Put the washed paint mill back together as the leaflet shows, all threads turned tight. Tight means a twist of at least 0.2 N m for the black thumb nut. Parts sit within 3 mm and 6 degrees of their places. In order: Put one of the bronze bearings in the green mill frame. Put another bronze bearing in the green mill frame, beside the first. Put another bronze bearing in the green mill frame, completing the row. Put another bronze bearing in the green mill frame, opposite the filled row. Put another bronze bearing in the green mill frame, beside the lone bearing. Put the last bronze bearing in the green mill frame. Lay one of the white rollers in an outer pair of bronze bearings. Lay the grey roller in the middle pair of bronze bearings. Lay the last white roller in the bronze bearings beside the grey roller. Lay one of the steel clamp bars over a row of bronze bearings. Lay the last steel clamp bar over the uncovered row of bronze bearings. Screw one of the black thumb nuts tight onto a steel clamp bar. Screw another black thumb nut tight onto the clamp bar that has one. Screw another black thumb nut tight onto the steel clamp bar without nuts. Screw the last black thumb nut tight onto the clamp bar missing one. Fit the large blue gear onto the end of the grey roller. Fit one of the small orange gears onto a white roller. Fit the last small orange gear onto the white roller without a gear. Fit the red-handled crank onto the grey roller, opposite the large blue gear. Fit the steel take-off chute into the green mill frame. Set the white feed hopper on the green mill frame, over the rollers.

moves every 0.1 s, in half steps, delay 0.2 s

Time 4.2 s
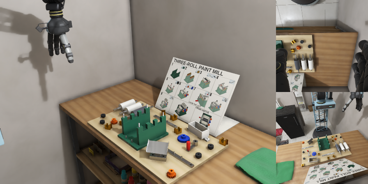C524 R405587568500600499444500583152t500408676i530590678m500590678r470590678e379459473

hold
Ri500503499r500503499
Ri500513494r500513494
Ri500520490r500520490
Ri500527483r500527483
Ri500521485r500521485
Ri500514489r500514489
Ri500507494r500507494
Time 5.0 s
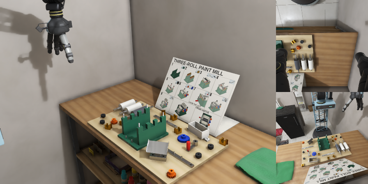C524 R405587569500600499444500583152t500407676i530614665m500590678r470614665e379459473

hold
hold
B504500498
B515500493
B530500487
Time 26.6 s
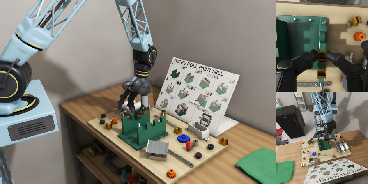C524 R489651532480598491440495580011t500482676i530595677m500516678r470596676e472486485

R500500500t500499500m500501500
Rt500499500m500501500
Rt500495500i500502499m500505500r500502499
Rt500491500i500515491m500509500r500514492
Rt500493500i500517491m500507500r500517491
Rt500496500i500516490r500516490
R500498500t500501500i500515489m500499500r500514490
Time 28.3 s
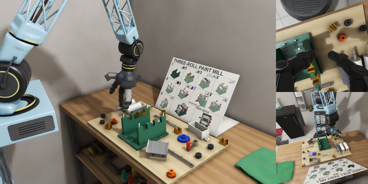C524 R472643536480598498477497597026t500474676i530625657m500524678r470624657e458475487

R450566509499558502500
R465558505499540502500
R479546502500524500500
R489532502500512500500
R494518501
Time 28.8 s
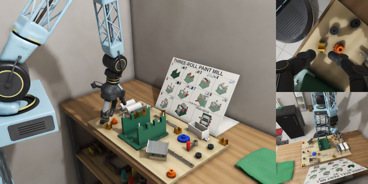C524 R455660539481598507537501593026t500474676i530625657m500524678r470624657e461482502

R498510499
R500504500501500498500
hold
hold
R500512497
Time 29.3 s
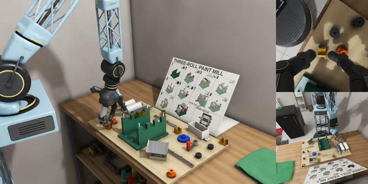C524 R454663539481598508540500592026t500474676i530625657m500524678r470624657e463484503

R500522497
R498528499
R500526500
R500518500
R500510500
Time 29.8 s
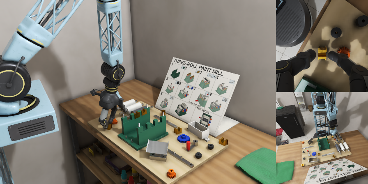C524 R454667539481598508540500592026t500474676i530625657m500524678r470624657e466487505

R500504500
hold
hold
Rt500502500m500499500
Rt500505500m500496500
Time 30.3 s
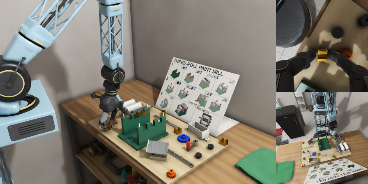C524 R454670539482598509540500592025t500474676i530625657m500523678r470624657e468489507

hold
Rt500505500m500496500
Rt500505500m500501500
Rt500505500m500501500
Rt500505500
Rt500503499i500499501m500495499
Rt500506497i500494505m500489497r500496504
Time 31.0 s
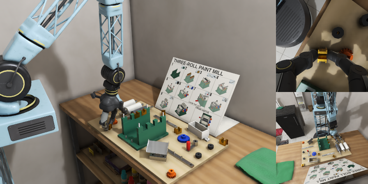C524 R454670539481598508540500592017t500480676i530625657m500521678r470624657e468490507

Rt500509496i500493506m500485495r500493506
Ri500492506r500493506
Rt500510496i500492506m500486495r500492506
Ri500492506r500492506
R500494500i500492505r500492506
R500482500i500492505r500492505
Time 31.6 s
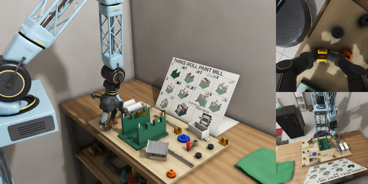C524 R454670539481598508540500592013t500481676i530616664m500518678r470617664e468490507

R504460498500494500500i500492505r500493505
R508438496500482500500i500492505r500495503
R519412491500462500500i500492505r500496502
R529396486499444502500i500493503r500499500
R544396480499430502500i500496502r500498501
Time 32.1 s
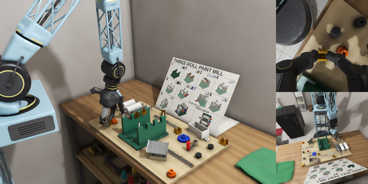C524 R455662539481598507535500594011t500482675i530603672m500517677r470606672e462483502

R557408474499424502500i500497501r500496502
R576434465499422502500
R589464457499426502500
R578502462499442502500i500499500r500497501
R557528474497458500500
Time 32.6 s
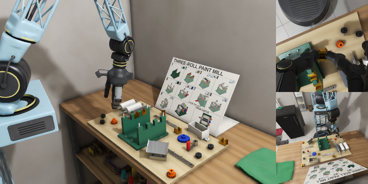C524 R468637532480598495472499596011t500482675i530596676m500517677r470601674e452470484

R531536487498472499500t500508497r500497501
R512532496498484499500r500497501
R502522497
R500512500
hold
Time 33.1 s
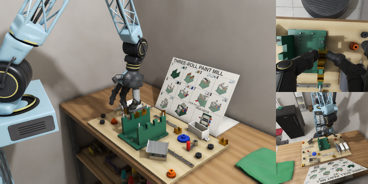C524 R481642526483598487439499579011t500482675i530595676m500517677r470596676e462476482

R498502499
hold
R500500500
R500498500502500501500
R500502500505500503500
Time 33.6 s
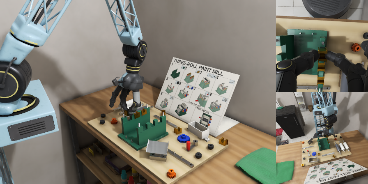C524 R481644526483598487439500579011t500482675i530595676m500517677r470595676e463477483

R502504497508502506500
R502504497507502505500
R501504498503502502500
R499504502
R500504500
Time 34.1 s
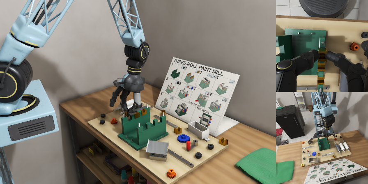C524 R481645526480598491439495579011t500482675i530595676m500517677r470595676e465478479

R500504500
R500504500
hold
hold
R500500500
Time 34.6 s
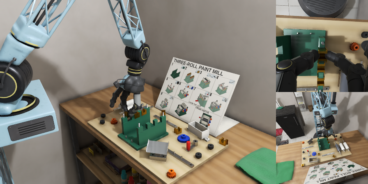C524 R481646526480598492440494580011t500482675i530595676m500517677r470595676e466479479

hold
hold
R500506500
R500512500
R500514500
R500512500
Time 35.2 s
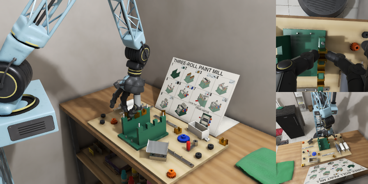C524 R481648526480598492440494580011t500482675i530595676m500517677r470595676e467480480

R500514500
R500514500
R500510500
R500506500
hold
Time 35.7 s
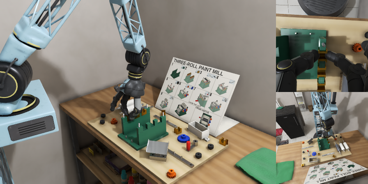C524 R481651526480598492440494580011t500482675i530595676m500517677r470595676e469482481

hold
Rt500504499m500493498
R500500500t500499500m500499500
Rm500501500
hold
Rt500499500m500501500
Rt500499500m500501500
Rt500494500i500502499m500505500r500502499
Rt500491500i500514492m500508500r500515492
Ri500520489r500517491
Rt500496500i500518489m500503500r500516490
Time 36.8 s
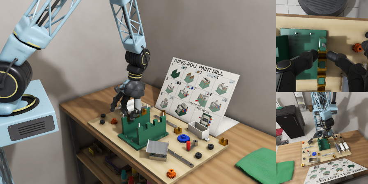C524 R481651526480598492440494580020t500478676i530596675m500521678r470596675e469483482

R500498500t500498500i500513491r500515489
R500492500i500511492r500513490
R503482500500502500500i500508494
R517468493500512500500i500505496r500505496
R536458487501526498500
